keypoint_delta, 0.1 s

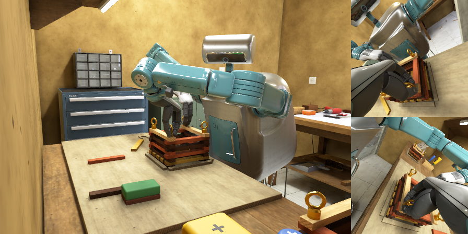R 46 199 1018, 0 100 0, 18 0 -98, 10, tips 15 35 123, 21 58 124, 4 61 124. L -12 201 828, 0 100 1, -57 1 -82, 8, tips 17 -36 123, 21 -59 125, 4 -59 125. Base. Camera 338, 0 18 98, 100 -1 0

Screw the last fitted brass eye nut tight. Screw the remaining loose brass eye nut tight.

R500498498504500496498500504t501501500i500500501m500500499 L500499502503499505496500489t500499500i500499500m500499500 B500500500
